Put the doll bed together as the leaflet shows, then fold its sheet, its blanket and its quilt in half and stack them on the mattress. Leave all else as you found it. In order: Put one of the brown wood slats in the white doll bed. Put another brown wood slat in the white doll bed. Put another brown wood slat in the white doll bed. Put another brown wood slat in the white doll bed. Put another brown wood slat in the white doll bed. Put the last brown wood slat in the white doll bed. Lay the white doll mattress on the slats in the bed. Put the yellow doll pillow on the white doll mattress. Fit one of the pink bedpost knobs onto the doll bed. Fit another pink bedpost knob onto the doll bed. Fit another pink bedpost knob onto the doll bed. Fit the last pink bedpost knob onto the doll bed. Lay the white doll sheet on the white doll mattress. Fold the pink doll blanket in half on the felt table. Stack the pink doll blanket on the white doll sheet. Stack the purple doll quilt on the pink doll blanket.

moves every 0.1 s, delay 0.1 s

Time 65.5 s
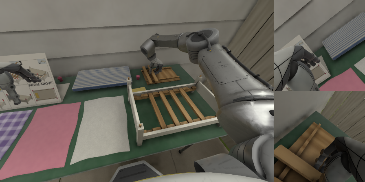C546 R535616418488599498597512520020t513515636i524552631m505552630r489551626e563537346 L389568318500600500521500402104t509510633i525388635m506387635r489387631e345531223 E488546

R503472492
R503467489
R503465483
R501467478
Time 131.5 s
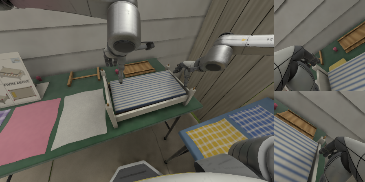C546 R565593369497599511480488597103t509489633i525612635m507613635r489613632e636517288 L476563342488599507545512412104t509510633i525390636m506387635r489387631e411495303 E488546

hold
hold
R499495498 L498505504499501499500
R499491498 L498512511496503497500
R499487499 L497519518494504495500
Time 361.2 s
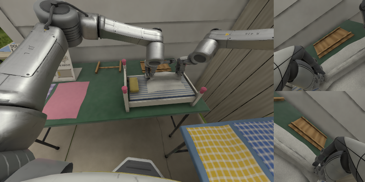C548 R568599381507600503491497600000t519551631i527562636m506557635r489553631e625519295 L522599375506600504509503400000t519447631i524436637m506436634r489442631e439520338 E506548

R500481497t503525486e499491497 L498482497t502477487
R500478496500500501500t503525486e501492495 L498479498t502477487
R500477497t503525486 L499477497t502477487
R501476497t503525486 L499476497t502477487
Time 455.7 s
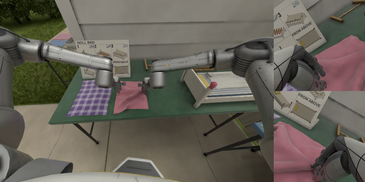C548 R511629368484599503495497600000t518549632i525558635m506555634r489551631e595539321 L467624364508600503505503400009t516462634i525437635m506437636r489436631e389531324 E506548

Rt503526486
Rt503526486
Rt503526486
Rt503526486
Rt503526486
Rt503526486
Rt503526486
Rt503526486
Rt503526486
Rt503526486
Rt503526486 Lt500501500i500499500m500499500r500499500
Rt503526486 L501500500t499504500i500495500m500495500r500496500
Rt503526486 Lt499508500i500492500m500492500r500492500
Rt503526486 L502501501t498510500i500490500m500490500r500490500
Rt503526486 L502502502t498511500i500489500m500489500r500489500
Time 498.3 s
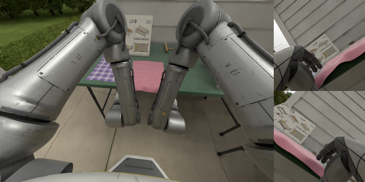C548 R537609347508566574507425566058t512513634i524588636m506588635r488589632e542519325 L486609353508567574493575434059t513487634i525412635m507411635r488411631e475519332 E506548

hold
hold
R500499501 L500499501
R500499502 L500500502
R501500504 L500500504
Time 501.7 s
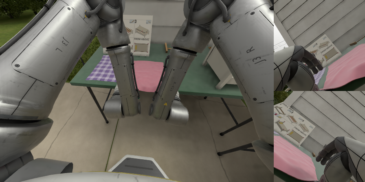C548 R538600351508569572507428569048t513518634i524583636m506583635r488583632e541504319 L486600357507569572493572431049t513482634i525417635m506417635r488417631e475504326 E506548

Rt501504500i500494500m500495500r500494500 Lt500497500i500504500m500505500r500505500
Rt501504500i500494500m500495500r500495500 Lt500497500i500504500m500505500r500505500
Rt501504500i500494500m500495500r500494500 Lt500497500m500505500r500505500
Rt501504500i500494500m500495500r500494500 Lt501497500i500504500m500505500r500505500
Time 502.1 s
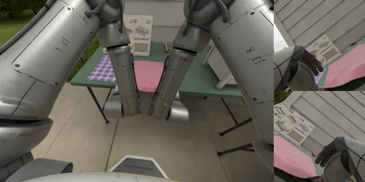C548 R538600351508569572507428569034t514524634i524574636m506575635r488575632e541504319 L486600357507569572493572431038t514478634i525423635m506424635r489424631e475504326 E506548

Rt501504500i500494500m500495500r500494500 Lt501497500m500505500r500505500
Rt501504500i500494500m500495500r500494500 Lt501497500i500504500m500505500r500505500
Rt500499500i500494500m500495500r500494500 Lt500497500i500503500m500505500r500505500
Rt500499500i500494500m500495500r500494500 Lt501497500i500504500m500505500r500505500
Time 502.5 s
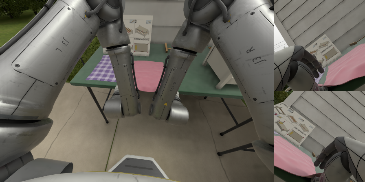C548 R538600351508569572507428569024t515527634i524566636m506569635r488567632e541504319 L486600357507569572493572431029t515474634i525427635m506431635r489431631e475504326 E506548

Ri500494500m500495500r500494500 Lt501497500i500504500m500505500r500505500
Ri500493499m500495500r500494500 Lt500501500m500505500r500505500
Ri500493499m500495500r500494500 Li500504500m500505500r500505500
Ri500494500m500495500r500494500 Li500504500m500505500r500505500
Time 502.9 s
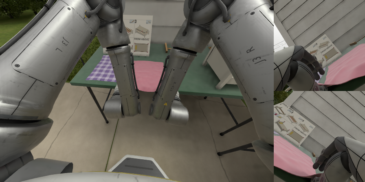C548 R538600351508569572507428569018t515526634i525558635m506562635r488560632e541504319 L486600357507569572493572431023t515473634i525432635m506437635r489437631e475504326 E506548

Ri500495500m500495500r500494500 Li500504500m500505500r500505500
Ri500496499m500495500r500494499 Li500504500m500505500r500505500
Ri500497499m500495500 Li500504500m500505500r500505500
Rm500494500 Li500504500m500505500r500505500
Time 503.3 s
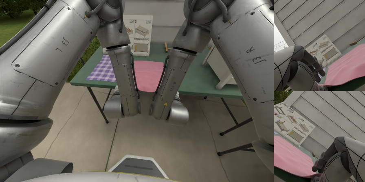C548 R538600351508569572507428569010t515526634i524550634m506556636r488552631e541504319 L486600357507569572493572431018t515474634i525437635m506444636r489443631e475504326 E506548

Rt501508499i501500500m500499499 Li500504500m500505499r500505500
Rt502520496i498494497m500497497 Li500504500r500503500
Rt501506500i501502501m500498500 Li500504500m500502500
Rt501506500 Li500505500
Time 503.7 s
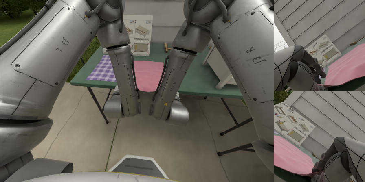C548 R538600351508569572507428569000t516533634i523546633m506552634r488551631e541504319 L486600357507569572493572431012t515474634i525442635m506449635r489449631e475504326 E506548

Rt501513497i499498499m500499499 Li500505500
Rt503525491i496489494m499495496 Li500505499
Rt504534485i494482491m499491495 Lt501488499i499504498m500502499
Rt504532485i494483491 Lt501495501i500501500m500499500
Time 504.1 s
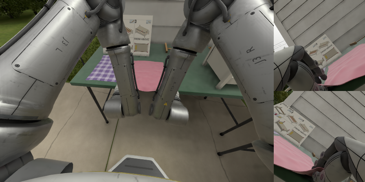C548 R538600351508569572507428569000t517538633i526549634m506551634r488551631e541504319 L486600357507569572493572431009t515474634i525448635m506450635r489449631e475504326 E506548

Rt503531486 Lt501495500i500498501m500500499
Rt504531485 Lt501489498i499502499m500501499
Rt503531486m500491495 L500500500t501489498i499504499
R500500498t503531486 L500500499t501489498m500501500
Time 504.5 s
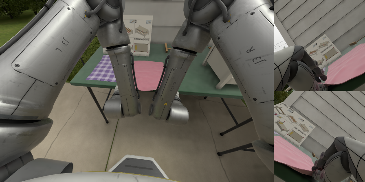C548 R538600352508569572507428569000t517540633i525550634m505550634r488551631e541504319 L486600357507569572493572431000t516466634i524450634m506451634r489449631e475504326 E506548

R500501497t503531486 L500501498t500494498i500503499m500501500
R499501497t504531486 L500501497t500493498i499504498
R499501498t504531485 L499501497t500492498i499505498m500502499
R500501498t504531485 L499501497t500491498i498505498
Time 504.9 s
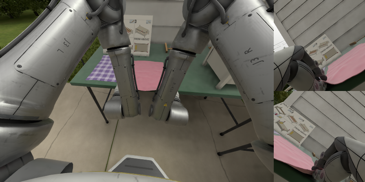C548 R538601351508569572507428569000t517541633i525550634m507550635r488551631e541505320 L486601357507569572493572431000t516464633i525450634m507450635r489449631e475505326 E506548

R500501497t504531485 L500501497t501490497m499503499
R499501497t504531485 L500501497t501488496i498506497
R499502497t504531485 L500501497t501487496i498507497m499503498
R500502497t504531485 L500502497t501486496m500503498
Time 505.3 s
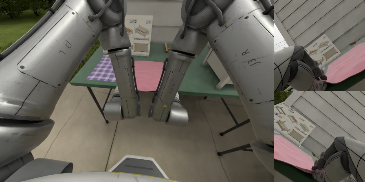C548 R538602350508569572507428569000t517541633i525550634m507550635r488551631e540506320 L486602356507569572493572431000t516462633i525450634m506451635r489449631e476506327 E506548

R500501497t504531485 L500502497t501486495i497508496m500504498
R500501497t504531485 Lt501485495i497509496
R500501497t504531485 L499501497t501483494i497510496
R500501497t504531485 L499501497t501483494m500505497
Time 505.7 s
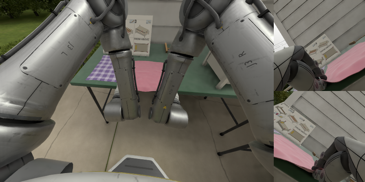C548 R538603349508569572507428569000t517541633i525550634m507550635r488551631e540508321 L486603355507569572493572431000t517462633i525450634m506450635r489449631e476507327 E506548

R499501498t504531485 L500501497t502481493i496511495
R499501498t504531485 L500502497t502480492
R500501497t504531485 L499502497t502479492i497512495m499506497
R500502497t504531485 L499502497t502478492i498513494
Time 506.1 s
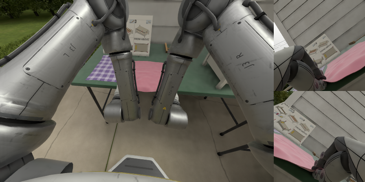C548 R537603349508569572507428569000t517541633i525550634m507550635r488551631e539509321 L486603354507569572493572431000t517462633i522450634m507450635r489449631e477509327 E506548

R499502497t504531485 L500502497t502477491i500515493m498506496
R499502497t504531485 L500502497t502476490m498506496
R500502497t504531485 L500502497500500500500t502475490m499507496
R500502497t504531485 Lt503475489i497517492
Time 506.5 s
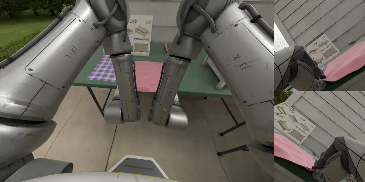C548 R537604348508569572507427568000t517541633i525550634m508552635r488551631e539510321 L486604353508569572493572431000t517460633i523449635m506451635r489449631e477510328 E506548

Rt504531485 Lt503474488i497518491
Rt504531485 Lt503473488m498508495
Rt504531485 Lt503472487i495518491
Rt504531485 Lt503472487i495519491m499509495
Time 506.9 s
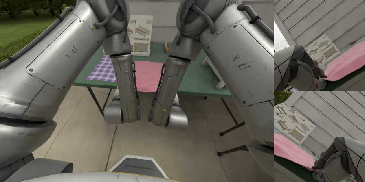C548 R537604348508569572507427568000t517541633i525550634m508552636r488551631e539511322 L486604353507569572493573432000t517459633i525448635m506450635r489449631e477510328 E506548

Rt504531485 Lt503472486i494519490
Rt504531485 Lt503472486
Rt504531485 Lt503472487i494520490
Rt504531485 Lt503473487
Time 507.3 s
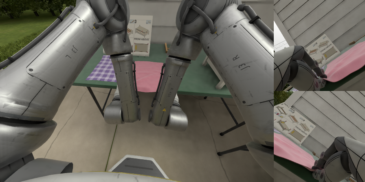C548 R537604348508569572507427568000t517541633i525550634m508553636r488551631e539511322 L486604353508569572493573432000t517457632i525447635m503451634r488450631e477510328 E506548

R500500499t504531485 L499501499t503473487
R500498500t504531485 L500499500t503473487
R500495501t504531485 L500496501t503473487
R500491502499500500500t504531485 L500492501499500500500t503473487
R500488503t504531485 L500488502t503473487
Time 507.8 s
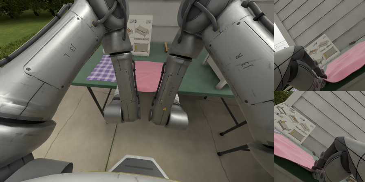C548 R537603348508569572507428569000t517541633i525550634m508552635r488551631e539509321 L486603353507569572493572431000t517458632i525448635m503452634r489450631e477509327 E506548

R500487503499500500500t504531485 L500486503t503473487
R500486503t504531485 L501485504499500500500t503473487
R501484504499500501500t504531485 L501485505t503473487
R501482506498500501500t504531485 L501483506499500500500t503473487
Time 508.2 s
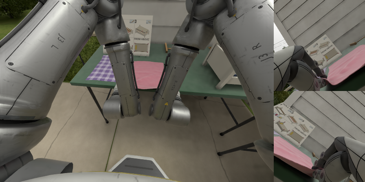C548 R538597350508570571507429570000t517541633i525550634m508552635r488551631e541502318 L486597355507570571493571430000t517458632i525448635m503452634r489450631e475501325 E506548

R501481507498500500500t504531485 L501481506498500500500t503473487
R501479508498501500500t503530486 L500479508498500500500t503473487
R500478509498501500500t503530486 L500478509498500500500t503473487
R501477509498500500500t503530486 L501477509497500501500t503473487
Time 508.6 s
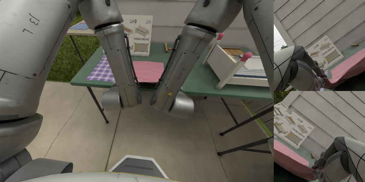C548 R538589353507572569508431572000t517542633i525551635m508552635r488551631e545490312 L486589359507572569493569428000t517458632i525448635m503452634r489450631e470491320 E506548

R501477509497499500500t503530486 L501476509497500501500t503473487
R501477509497500500500t503530486 L501477509498500500500t503473487
R501479508498500500500t503530486 L501479508498500500500t503473487
R501482507498500500500t503530486 L501481507498500500500t503473487
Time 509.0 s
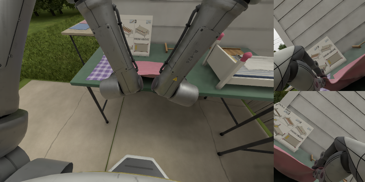C548 R538580358507575566508434575000t517542633i525551635m508552636r488551631e550478303 L487580363507575566492567426000t517458632i525448635m503452634r489450631e463478313 E506548

R501486505t503530486 L501486505498500500500t503473487
R501490503t503530485e513494494 L500491503t503473487
Rt503530485 L500495501t503473487
Rt503530485 Lt503473487
